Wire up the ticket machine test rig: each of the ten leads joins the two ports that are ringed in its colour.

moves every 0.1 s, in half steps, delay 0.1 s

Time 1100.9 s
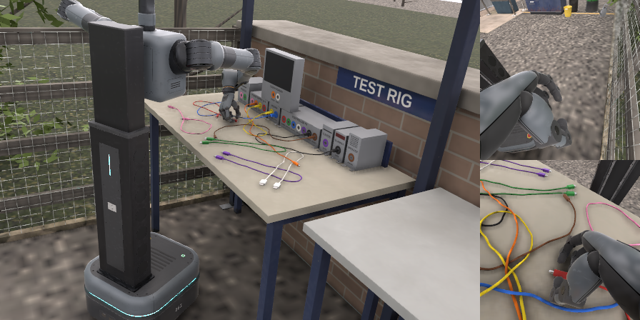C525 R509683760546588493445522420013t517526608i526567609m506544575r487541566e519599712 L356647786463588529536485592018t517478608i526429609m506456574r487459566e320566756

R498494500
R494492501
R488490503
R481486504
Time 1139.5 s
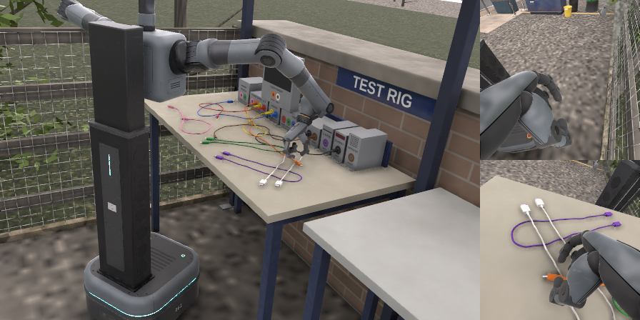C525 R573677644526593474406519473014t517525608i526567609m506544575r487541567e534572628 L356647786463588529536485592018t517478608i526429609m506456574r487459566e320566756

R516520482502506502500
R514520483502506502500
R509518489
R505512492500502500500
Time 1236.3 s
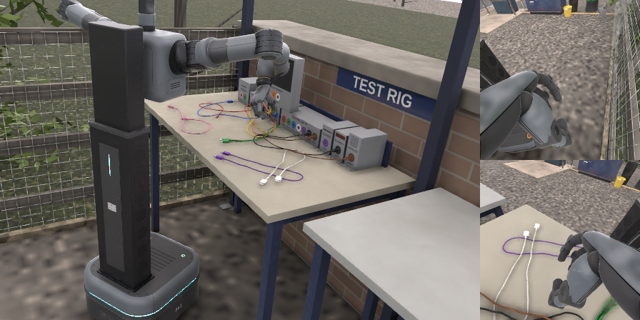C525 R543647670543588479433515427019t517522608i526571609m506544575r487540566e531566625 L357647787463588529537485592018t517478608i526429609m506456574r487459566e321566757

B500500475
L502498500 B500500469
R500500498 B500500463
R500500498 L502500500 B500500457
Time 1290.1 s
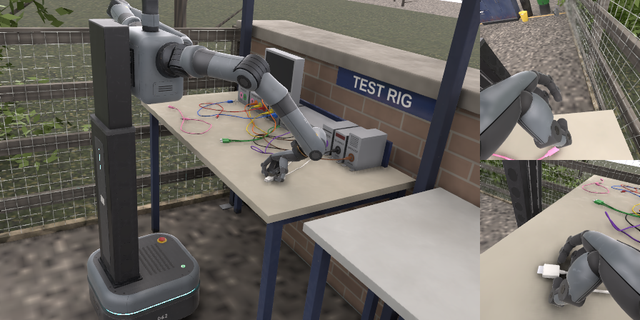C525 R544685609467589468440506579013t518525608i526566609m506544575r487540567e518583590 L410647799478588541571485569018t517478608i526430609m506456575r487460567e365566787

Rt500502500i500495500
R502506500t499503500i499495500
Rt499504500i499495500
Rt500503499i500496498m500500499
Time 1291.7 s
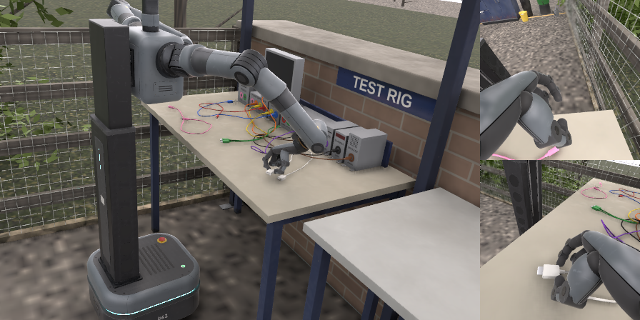C525 R544677609467589468439506579007t516528608i525560610m506544565r487541557e515579588 L410647799478588541571485569018t517478608i526430609m506456575r487460567e365566787

hold
hold
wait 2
R500484502500498500500
R501466508500494500500
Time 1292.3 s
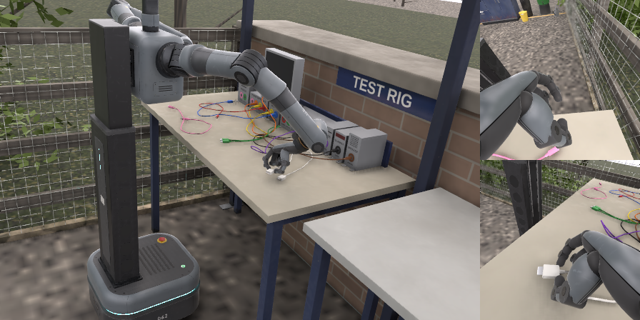C525 R544677609467589468439506579008t516528608i525560610m506545563r487542557e515579588 L410647799478588541571485569018t517478608i526430609m506456575r487460567e365566787

R501456524500480500500
R499456542500464500500
R502462559500454502500t502511495i499489494r500501500
R503470569498450502500t502510496i499490495
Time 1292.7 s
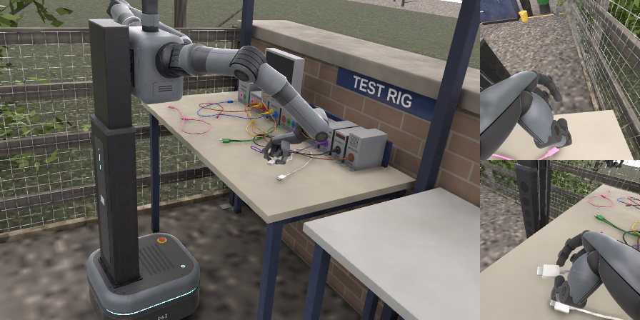C525 R544667615474589463425506566008t516528608i525560610m506545563r487542557e516576590 L410647799478588542571485569018t517478608i526430609m506456575r487460567e365566787

R502478577498448502500
R501482579500450502500t502509496i499491495e537500552
R503486579500452502500e538500560
R503488579498452500500t502510496i499490494e535500564
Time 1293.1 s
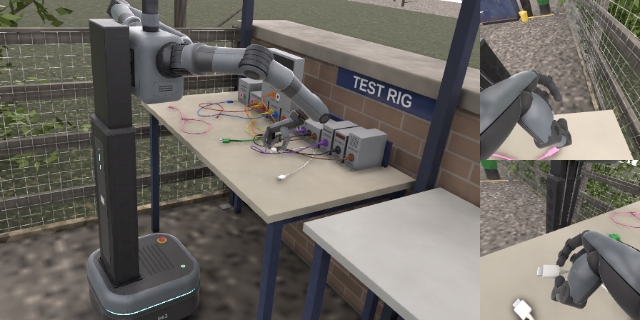C525 R545663632489588454406505533007t516528608i525560610m506545563r486543557e524576601 L410647799478588542571485569018t517478608i526430609m506456575r487460567e365566787

R503490581498452500500t502509496i499491495e533502568
R503492583500452500500
R503494581500452500500t503510496i499490494
R505496581498452500500t503512495i499488493
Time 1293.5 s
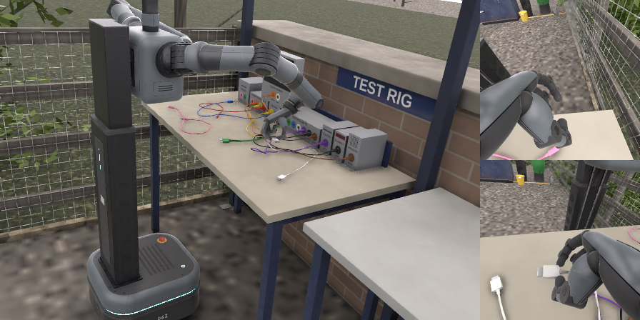C525 R547661650507588453400505496007t515529608i525560610m506545563r486543557e531577617 L410647799478588542571485569018t517478608i526430609m506456575r487460567e365566787

R505498581498454500500t503511496i499489494
R507498581500454500500t503509496i499491495
R507500581500452500500
R507500581498452500500t501506498i499495498
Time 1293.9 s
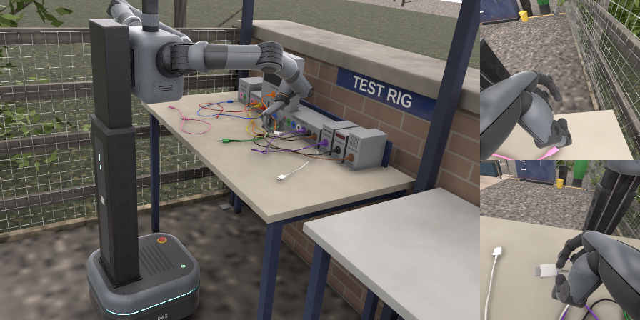C525 R549660666521588456406505465000t517534606i525553606m506545563r486543557e533578630 L410647799478588542571485569018t517478608i526430609m506456575r487460567e365566787

R507502579498452500500t501506499i500495499
R507502561500462498500t499499503i500501504m500499512r500497510
R505502529500482498500t499501503i500500504
Rt500502502
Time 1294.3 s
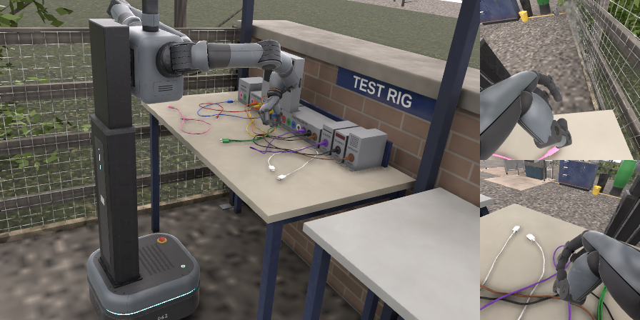C525 R551661684535587465425504435000t517538606i524551607m506543570r487541562e533579647 L410647799478588541571485569018t517478608i526430609m506456575r487460567e365566787

R500500496t500504501
R498498496500502500500t500498500i500506500
R491490489500508500500t500491500i501512499
R487486474502516500500t500486500i501516499
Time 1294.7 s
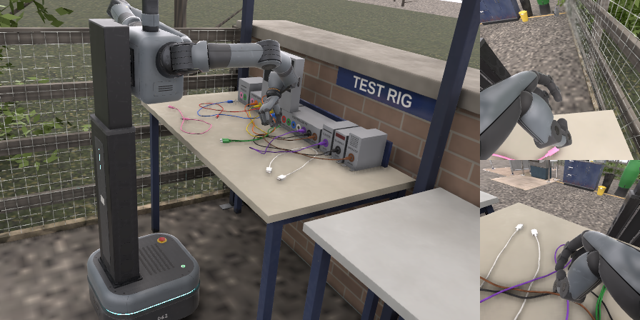C525 R551660683535587465424504435000t517538608i525554609m506544575r487540566e533579646 L410647799478588542571485569018t517478608i526430609m506456575r487460567e365566787

R487486454502528498500t500485501i501515500
R487492434502540498500
R491498419504546498500t500495499
R493502413502548498500
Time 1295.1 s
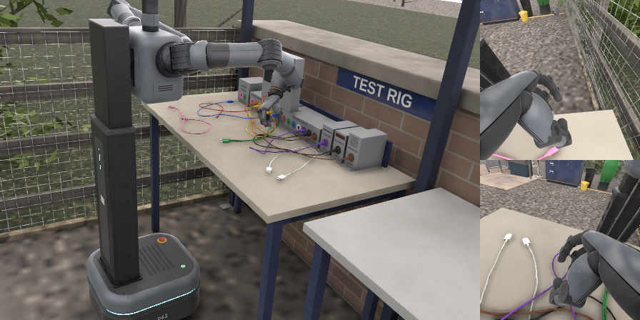C525 R547658671527587459411506455019t517522609i526571609m506544575r487540566e533577631 L410647799478588541571485569018t517478608i526430609m506456575r487460567e365566787

R494506411502550498500
R492512411502550498500
R494518411502548498500
R497524413502548498500
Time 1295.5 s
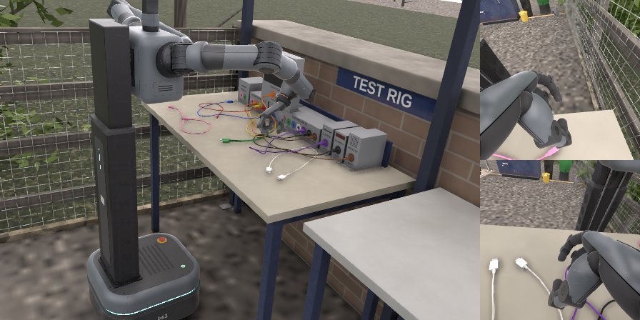C525 R545660651512588454401509491020t517521607i526571609m506544575r487540566e529576611 L410647799478588541571485569018t517478608i526430609m506456575r487460567e365566787

R499534417502548498500
R498546427500544496500
R497556449500534496500
R499556470500524498500
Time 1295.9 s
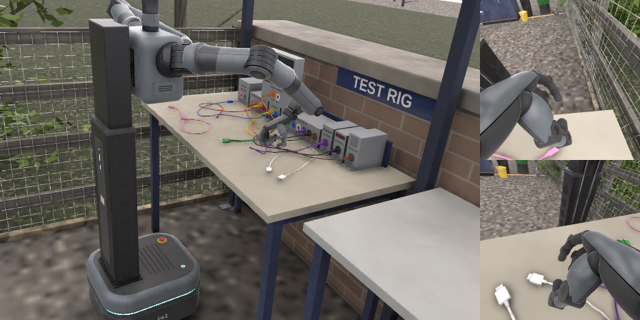C525 R544669634498588453404511526020t517521607i526571609m506544575r487540566e524579600 L410647799478588542571485569018t517478608i526430609m506456575r487460567e365566787

R502546486
R500534496500502500500
R500516502
hold
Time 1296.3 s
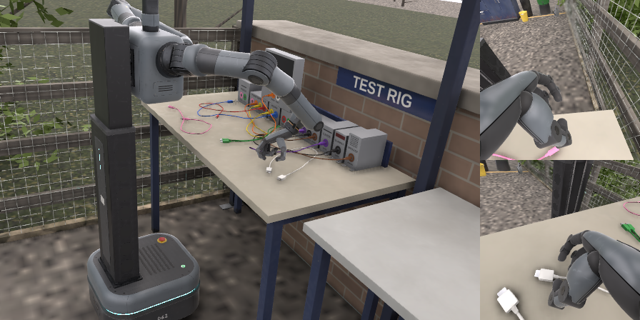C525 R544678632494588453406511533020t517521607i526571609m506544575r487540566e525582601 L410647799478588541571485569018t517478608i526430609m506456575r487460567e365566787

hold
R498500500
R500502498
R499502494500502500500
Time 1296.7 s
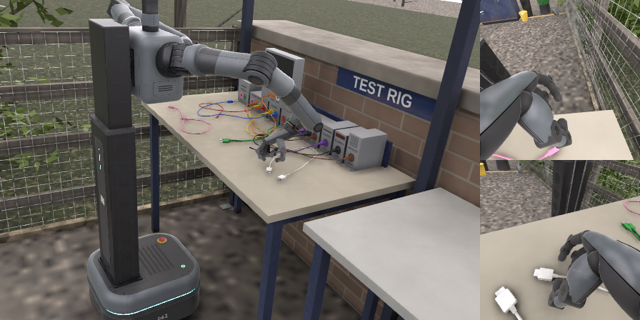C525 R544678632494588453406511533020t517521607i526571609m506544575r487540566e525582601 L410647799478588541571485569018t517478608i526430609m506456575r487460567e365566787

R497504492502502502500e500498500
R497506492502502504500e502496504
R497506492500504504500e500502500
R499506494500504504500
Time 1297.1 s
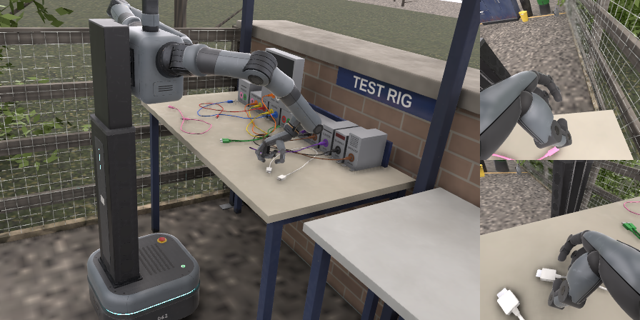C525 R544679630492588454407509534020t517521607i526571609m506544575r487540566e525582601 L410647799478588541571485569018t517478608i526430609m506456575r487460567e365566787

R499508494502504504500
R499510494
R499508494500502502500
R498508496
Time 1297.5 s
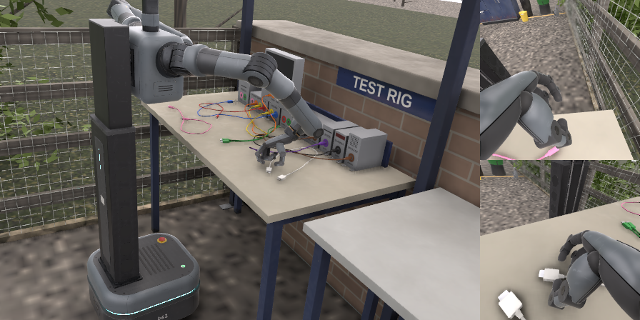C525 R543681629489588455407507537020t517521607i526571609m506544575r487540566e525583601 L410647799478588541571485569018t517478608i526430609m506456575r487460567e365566787

R498510496
R500510498
R500510498
R500510500
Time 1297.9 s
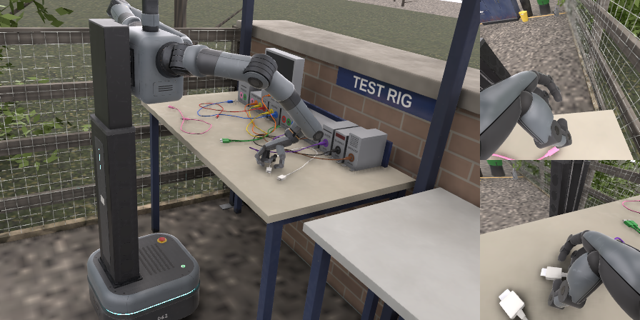C525 R543683628488588454407507537020t517521607i526571609m506544575r487540566e525585602 L410647799478588541571485569018t517478608i526430609m506456575r487460567e365566787

R500508500
R500506500
R500506500
R500508500
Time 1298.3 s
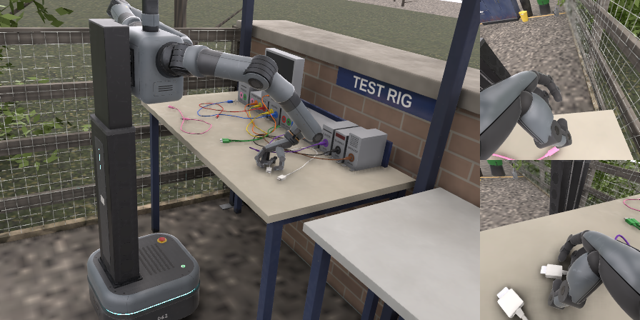C525 R543685628488588454407507537020t517521607i526571609m506544575r487540566e526586602 L410647799478588541571485569018t517478608i526430609m506456575r487460567e365566787

R500508500
R500500500
hold
hold
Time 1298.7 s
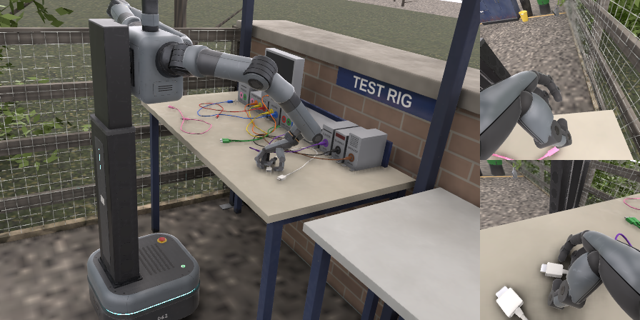C525 R543685628488588454407507537020t517521607i526571609m506544575r487540566e526586602 L410647799478588541571485569018t517478608i526430609m506456575r487460567e365566787

hold
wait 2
Rt500502501i500498500
R498502500t500505500i500495500
R498504500
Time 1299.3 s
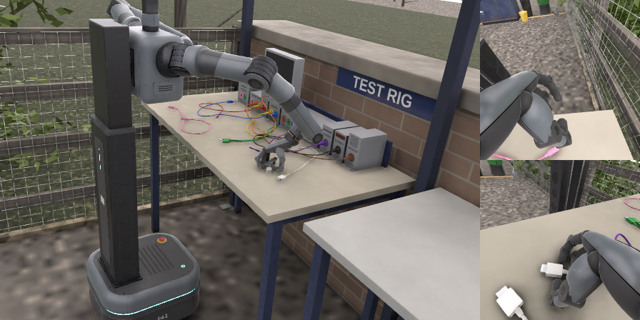C525 R543685628488588454407507537017t518523607i526569609m506544575r487540566e526586602 L410647799478588541571485569018t517478608i526430609m506456575r487460567e365566787

R500506498i500495500
R500506498i499495500
R498506500t499502501i499495500
Rt499503501i499495500
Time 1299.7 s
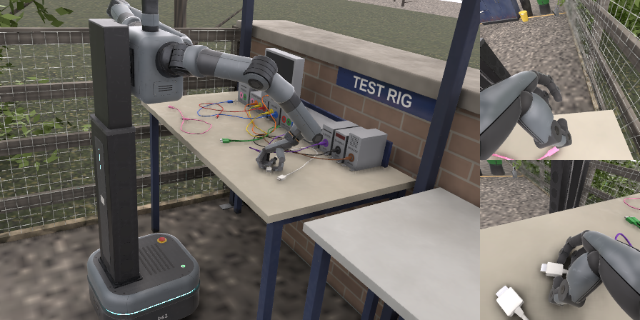C525 R543685628488588454408507537011t518526607i525563609m506544575r487540566e526586602 L410647799478588541571485569018t517478608i526430609m506456575r487460567e365566787

Rt499504501i500495500
R498508498t499501501i500499500
R498506498t500506499i500494497m500500498r500500499
R498498498t500513496i499488493m500500497r500500497
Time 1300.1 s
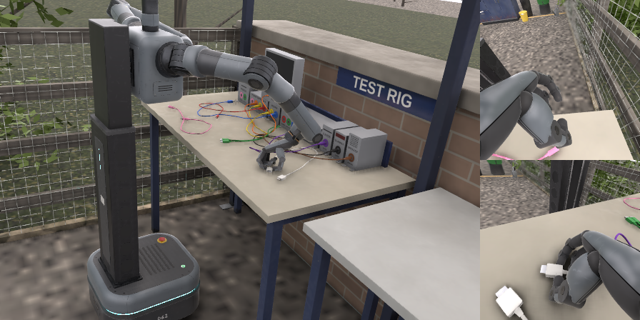C525 R543685628488588454408507537009t518527607i525561609m506544575r487540566e526586602 L410647799478588541571485569018t517478608i526430609m506456575r487460567e365566787

R498490498t501517493i499483490m500500497
R500480500t501515494i499485492m500500497r500500497
R500474500t501511496i499489494m500500497r500500497
R500474500t502508497i500492496m500500497r500500497
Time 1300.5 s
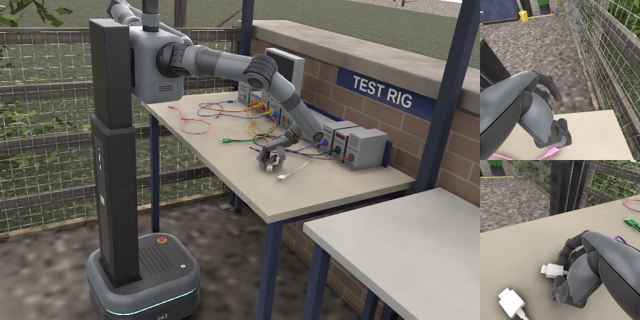C525 R543682628488588454407507537007t516528608i525560609m506544571r487540563e525585601 L410647799478588541571485569018t517478608i526430609m506456575r487460567e365566787

R500478500m500500497r500500497
R500484500m500500497r500500497
R500490500m500500497
R500494500
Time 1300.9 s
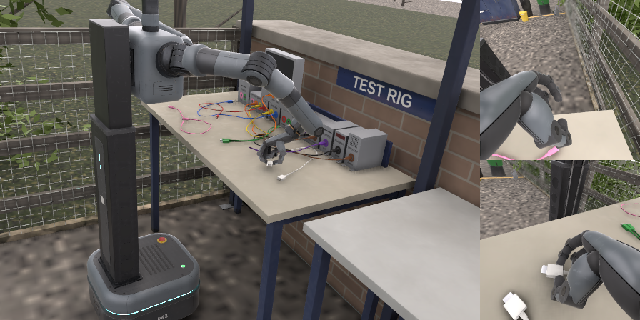C525 R543678628488588454407507537007t517528608i525560609m506544567r487540559e524582600 L410647799478588541571485569018t517478608i526430609m506456575r487460567e365566787

Rm500500497r500501499
hold
hold
Rm500501499r500501499
hold
